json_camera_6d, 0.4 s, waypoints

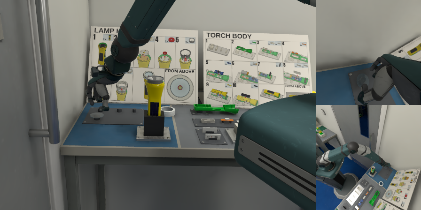R -195 13 912, -11 95 28, -63 -29 72, 30, tips 16 16 107, 16 78 108, 6 43 74. Camera 372, 4 -94 -34
{"arm": {"position": [-0.195, 0.013, 0.912], "rotation": [-0.771, 0.097, -0.629, -0.627, -0.289, 0.723], "gripper": 0.030, "thumb": [0.016, 0.016, 0.107], "index": [0.016, 0.078, 0.108], "middle": [0.006, 0.043, 0.074]}}

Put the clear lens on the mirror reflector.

{"arm": {"position": [-0.196, 0.038, 0.922], "rotation": [-0.771, 0.097, -0.630, -0.627, -0.293, 0.722], "gripper": 0.030, "thumb": [0.016, 0.016, 0.107], "index": [0.016, 0.078, 0.108], "middle": [0.006, 0.043, 0.074]}}
